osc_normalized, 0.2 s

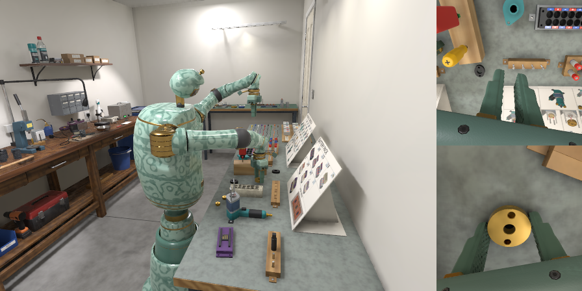R 436 152 18, 1 -1 -100, 46 -89 2, 48. L 404 407 326, 0 0 -100, 30 96 0, 14. Base. Camera 419 -1145 613, -15 94 -29, 99 14 -4

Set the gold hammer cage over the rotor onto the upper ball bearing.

[-0.002, 0.001, 0.079, 0.000, 0.000, 0.000, 0.32, 0.000, 0.000, 0.000, 0.000, 0.000, 0.000, 0.74, 0.000, 0.000, 0.000]
